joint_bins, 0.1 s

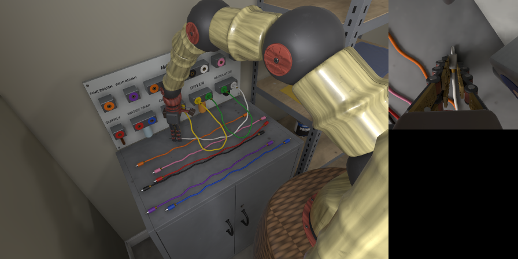R joints -14 57 26 58 5 35 -51, 733 189 21, 5 6 -100, 87 -49 1, 12. Torso joints 464. Base. Camera -45 309 781, 71 -19 -68, -36 -93 -11

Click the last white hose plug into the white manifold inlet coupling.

128 125 129 130 128 128 128 1 128 128 128 128
